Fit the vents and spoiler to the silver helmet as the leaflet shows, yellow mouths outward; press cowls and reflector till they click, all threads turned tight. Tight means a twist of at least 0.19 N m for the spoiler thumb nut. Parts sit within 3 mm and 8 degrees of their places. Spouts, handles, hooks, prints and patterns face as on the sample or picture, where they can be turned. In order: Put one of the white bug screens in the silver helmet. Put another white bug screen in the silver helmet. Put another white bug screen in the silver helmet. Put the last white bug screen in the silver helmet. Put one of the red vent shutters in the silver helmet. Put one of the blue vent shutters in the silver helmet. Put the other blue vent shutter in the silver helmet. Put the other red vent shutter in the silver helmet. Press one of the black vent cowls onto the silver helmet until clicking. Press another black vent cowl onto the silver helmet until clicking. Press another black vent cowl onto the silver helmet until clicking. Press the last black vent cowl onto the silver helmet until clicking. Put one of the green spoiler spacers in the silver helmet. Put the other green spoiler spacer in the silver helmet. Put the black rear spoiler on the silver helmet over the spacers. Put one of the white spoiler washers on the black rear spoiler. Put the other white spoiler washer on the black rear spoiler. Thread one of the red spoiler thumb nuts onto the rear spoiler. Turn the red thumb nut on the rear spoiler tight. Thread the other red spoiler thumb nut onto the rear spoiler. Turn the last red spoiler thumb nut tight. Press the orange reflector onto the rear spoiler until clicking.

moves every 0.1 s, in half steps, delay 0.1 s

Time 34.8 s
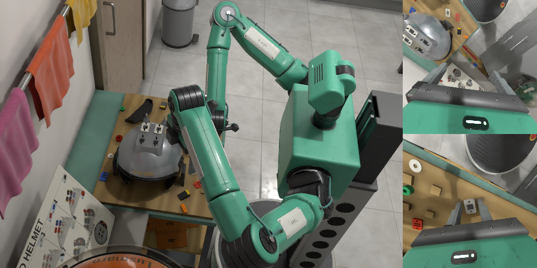C548 R536829509500600500550500413039e541716582 L507734435500600500550500414110e546706355

hold
R502500502
R502500502500500500494
hold
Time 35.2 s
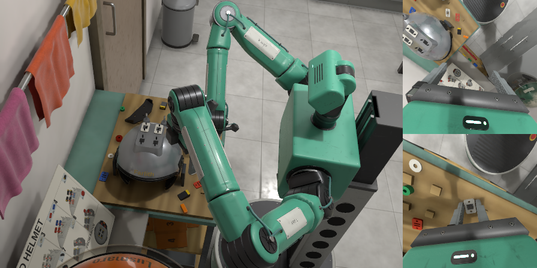C548 R536829509500600500550500413025e541716582 L507734435500600500550500414110e546706355

hold
hold
R502488500500500500497
R500472500
R494450496
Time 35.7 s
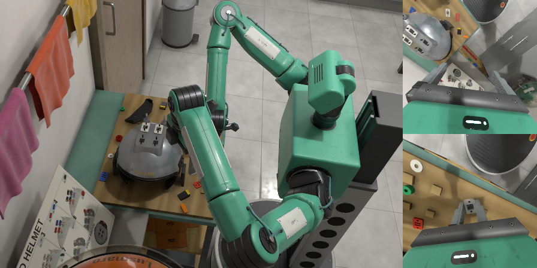C548 R536827509500600500550500413025e542715583 L507734435500600500550500414110e546706355

R486432492500498500500
R472416487500490500500
R459410479500480500500
R451408476500474500500
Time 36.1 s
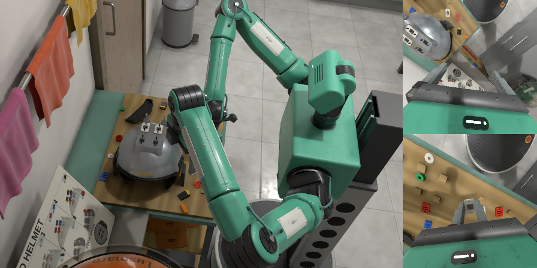C548 R530810506500600500556500417025e547709586 L507734435500600500550500414110e546706355

R449410474500470500500e508482494
R447410474500470500500e506482490
R449412474500470500500e500488486
R447410474500468502500e495492484
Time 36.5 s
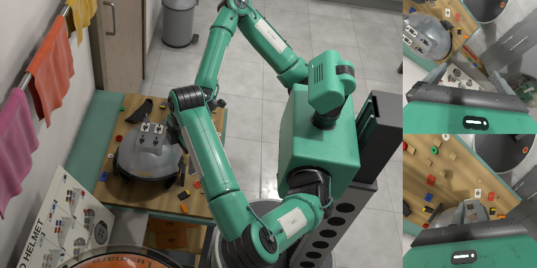C548 R519791501501600500572500431025e549705584 L507734435500600500550500414110e546706355

R445412474498468502500e493492478
R441416472498470500500
R439418472500470500500
R433426470500468500500
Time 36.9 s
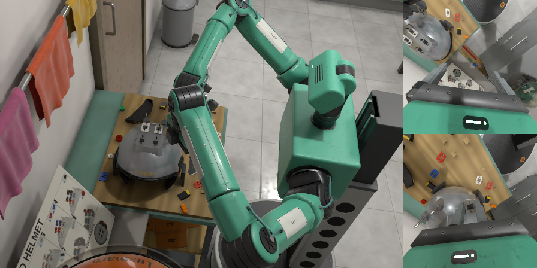C548 R507773495500600500586500449025e547704578 L507734435500600500550500414110e546706355

R427434468500468502500
R421444467500470502500
R419456465500470502500
R421472467500472500500
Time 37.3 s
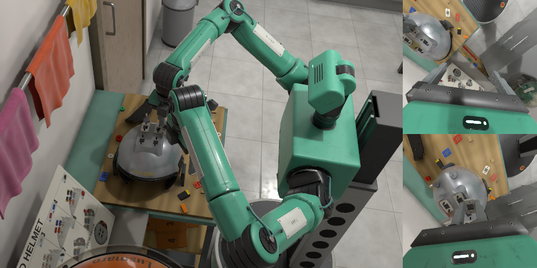C548 R491761487500600500595500470025e541706566 L507734435500600500550500414110e546706355

R427488468500474500500e472522433
R443504476500478502500
R459516483500482502500
R476522493500488502500
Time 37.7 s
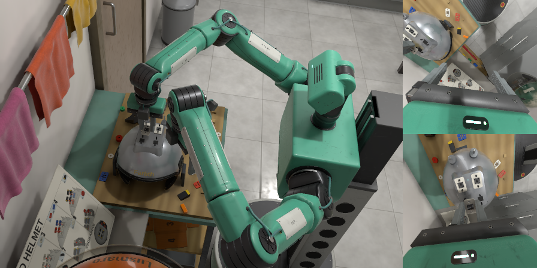C548 R478761481501600501599499486025e535711555 L507734434500600500550500414110e546706355

R488522496500492502500
R496518500
R502512500
hold
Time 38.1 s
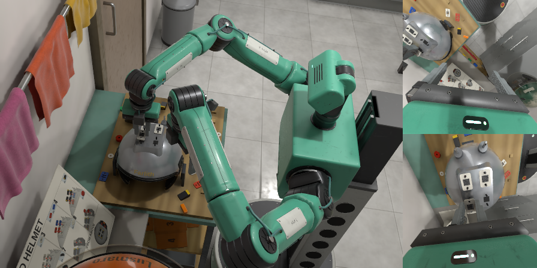C548 R476766481500600501599500490025e534713554 L507734435500600500550500414110e546706355

R502502502
hold
hold
hold
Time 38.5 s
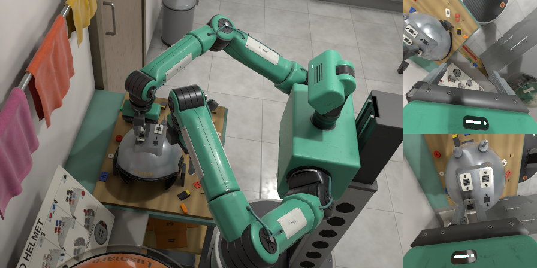C548 R476766481500600501599500489025e534713554 L507734435500600500550500414110e546706355

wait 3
R504500502
R504502502
R502506502498502500500
R502506502
R502506502
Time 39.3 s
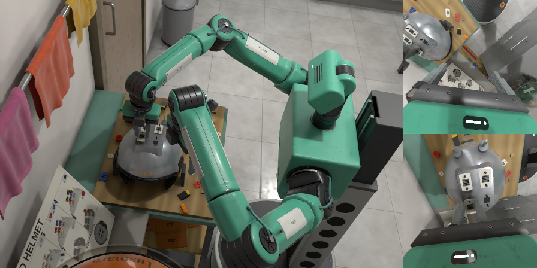C548 R476767480500600500599500489025e534714554 L507734435500600500550500414110e546706355

R504506502
R504506500
R502506502
R502508502
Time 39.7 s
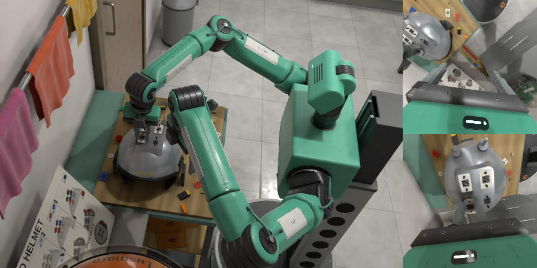C548 R476769480500600500599500489025e533714555 L507734435500600500550500414110e546706355

R502508502
R502508502
R502506502
R502504502
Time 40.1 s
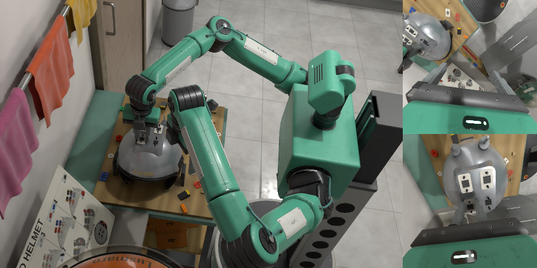C548 R476771480500600500599500489025e533715555 L507734435500600500550500414110e546706355

hold
hold
R504500502500500500508
hold
hold
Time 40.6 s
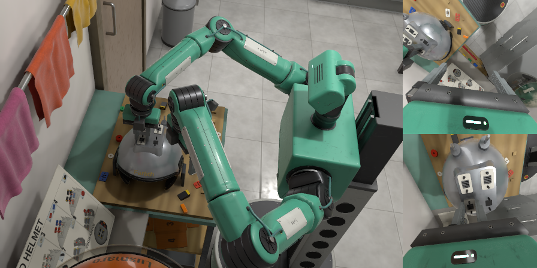C548 R476771480500600500599500489033e533716555 L507734435500600500550500414110e546706355

R502498502
hold
hold
R502486502 L506506514500500502460
R502472504 L511516530498500502460
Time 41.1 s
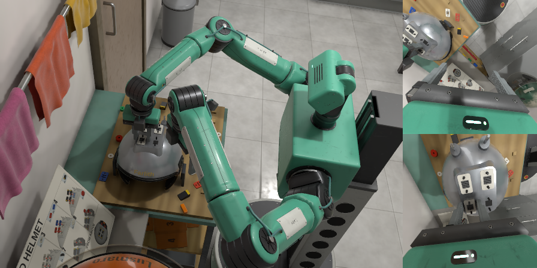C548 R476771480500600500599500489033e533715555 L508734435500600500550500414106e546706356

R503456520 L520538549496500504460
R501450542 L524558563496500506460
R502458572 L526572569496498506469e473494535
R501470596500498500500 L528578567496498506500e471492541
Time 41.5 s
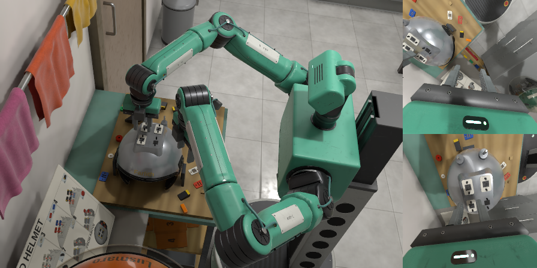C548 R476762488500600500599500489033e536712560 L512746447496600497551499414039e541705362

R502480612 L528582565496500508500e469494543
R502486614 L528584563496500508500e466496549
R502492612 L530582563496498506500e462496557
R502494612 L530582563498498506500e460498565
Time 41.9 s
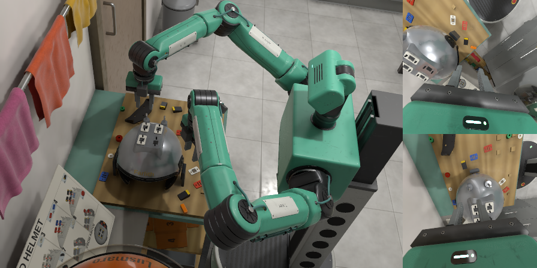C548 R475759511500600500599500489033e542712578 L517763460491599494552499414039e535703372

R502498614 L528582563498498504500e458500571
R504500614 L528582563498498504500e456506577
R502500612 L526584563e455512581
R501500608 L522586561e457520581
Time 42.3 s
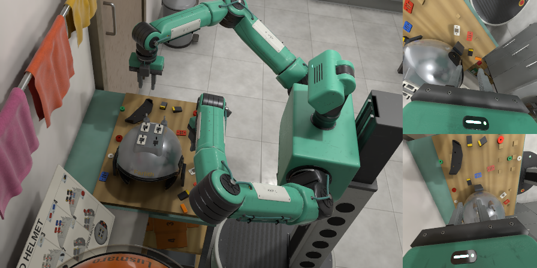C548 R475759535500600500599500489033e549714593 L522781474489599492553499415039e526703388

R501500600 L518586559e459526583
R503500592 L516588558e459532583
R504498574 L512588554502498500500e463538579
R504498556 L510590548e464544575
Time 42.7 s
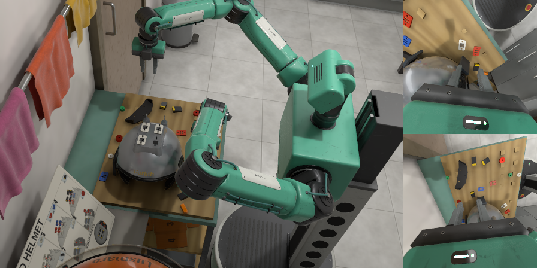C548 R475759555500600500599500489033e555716603 L525800486489599492553499415039e518709406

R501498536 L507586538e470546565
R501498522 L505578528
R502498510 L503564516
L500548508
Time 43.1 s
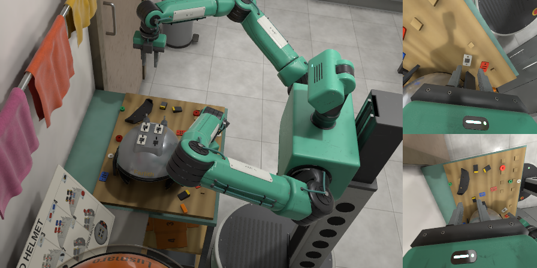C548 R475760561500600500599500489033e557717605 L526817493489599492554499416039e513718418

L502532502
L500520500
R502498498
L502502498
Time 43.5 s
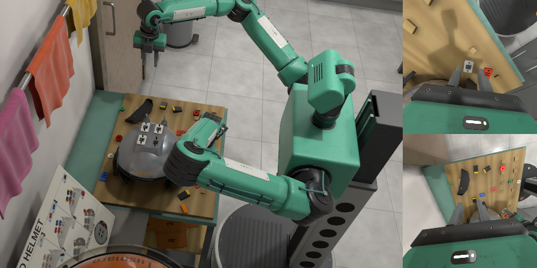C548 R475759561500600500599500489033e557717605 L526822493489599492554499416039e511721420

L502500498
hold
hold
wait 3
R502498494
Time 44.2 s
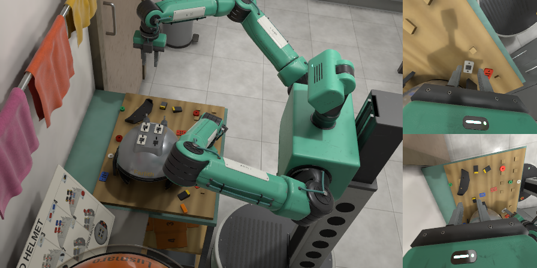C548 R475760561500600500599500489033e557717605 L526822493489599492553500416039e511721420

L500498496
R502496494
hold
hold
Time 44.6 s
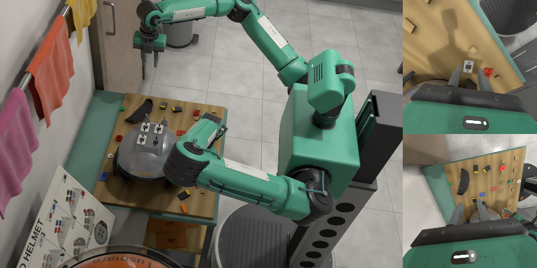C548 R475759560500600500599500489033e556717605 L525822493489599492554500416039e511721420

L496508496500498502500
L492520494
L492530494500498500500
L496530496
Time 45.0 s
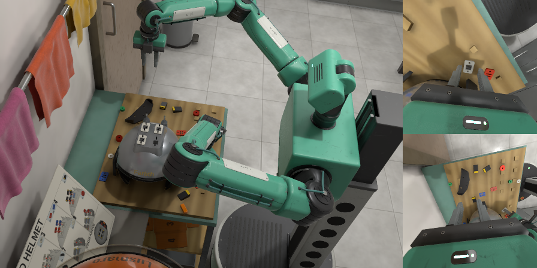C548 R475759560500600500599500489033e556717605 L524826492488599492554500416039e510724420

L500522496
L500510498
hold
hold
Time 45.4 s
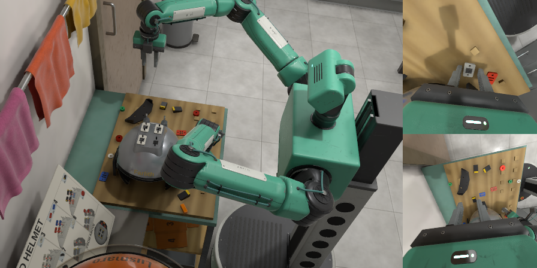C548 R475759560500600500599500489033e557717605 L523829492488599492555500416039e510726421

L502498498500500500490
hold
L502500498
hold
L502500498500500500494
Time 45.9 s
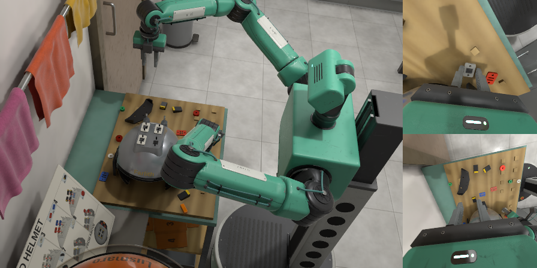C548 R475759560500600500599500489033e557717605 L524829492489599492555500416029e510726421

L502498498
hold
hold
L502486500502500500497
L504470500502498502500e508478494
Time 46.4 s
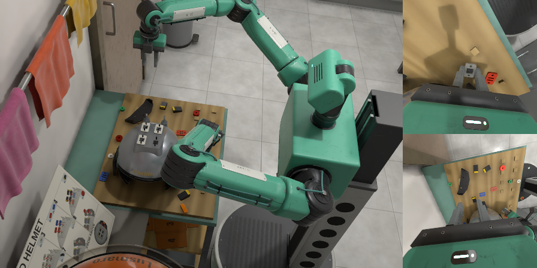C548 R475759561500600500599500489033e557717605 L524829492489599492555499416025e510726420

L502444498502490502500e514464486
L500420496502480502500e519454475
L496402490502470502500e523448463
L492394486502466500500e527446459
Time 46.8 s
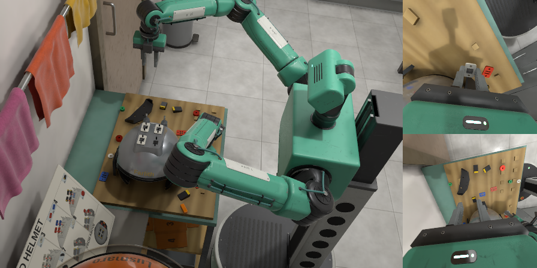C548 R475759561500600500599500489033e557717605 L524816492488599493563502422025e514716415

R502498498 L483390485502466498500e531448459
L477390485500464498500e531452459
L471392483500464498500
L465394479500464498500
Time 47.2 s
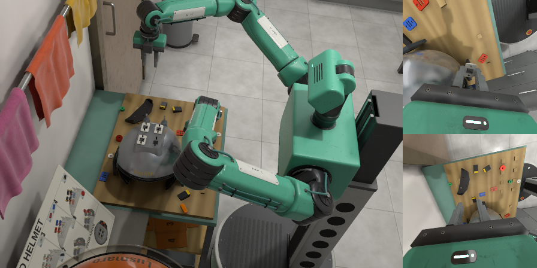C548 R475759561500600500599500489033e557717605 L520793489491599491581502441025e520705406

L457398477500464500500
L449404476498464500500
L441412474498466498500e521476483
L431424474498466498500
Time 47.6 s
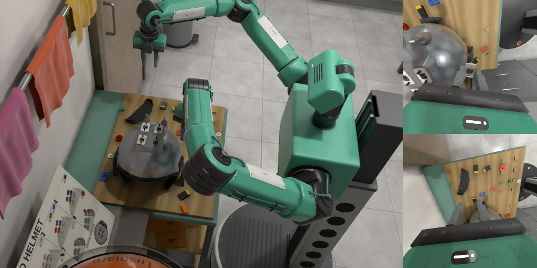C548 R475759560500600500599500489033e557717605 L510773484495599489593501464025e526699400

L425440474498468500500
L423460474498472500500
L431484478498480502500
L443502484498486502500
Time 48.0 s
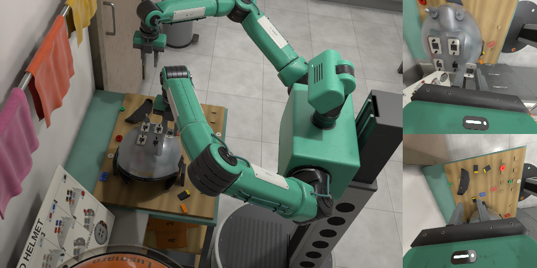C548 R475759560500600500599500489033e557717605 L494762479499599487599499485025e526699399

L464514491
L480518495
L492516496
L498512498e496504504
